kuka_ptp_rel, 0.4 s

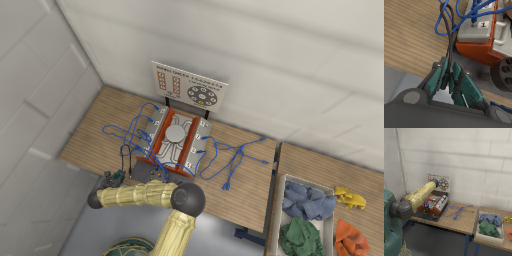R joints 97 22 54 118 41 73 123, 690 -13 176, 60 -10 -79, -16 -99 0, 15. Torso joints 820. Base. Camera 527 -365 1303, 40 -3 -91, 7 -100 6

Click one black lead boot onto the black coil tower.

PTP_REL {A1 2.16, A2 9.23, A3 -2.34, A4 7.28, A5 -16.80, A6 -3.95, A7 1.99}
GRIP(8.2)
